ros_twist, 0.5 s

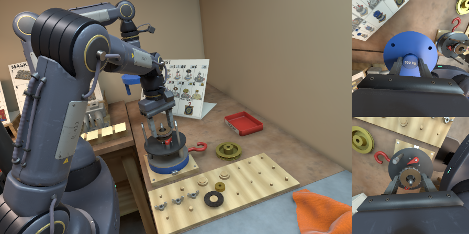R 384 88 158, 0 0 -100, -93 -37 0, 60. L 372 346 313, 0 0 -100, 0 -100 0, 43. Base. Camera 300 -563 525, 18 87 -45, 95 -28 -16

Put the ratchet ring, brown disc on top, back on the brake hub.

right_twist: {linear: {x: 0.000, y: -0.002, z: -0.007}, angular: {x: 0.00, y: 0.00, z: 0.00}}
right_gripper: {position: 0.051}
left_twist: {linear: {x: 0.000, y: 0.000, z: 0.000}, angular: {x: 0.00, y: 0.00, z: 0.00}}
left_gripper: {position: 0.034}
cmd_vel: {linear: {x: 0.000, y: 0.000}, angular: {z: 0.000}}
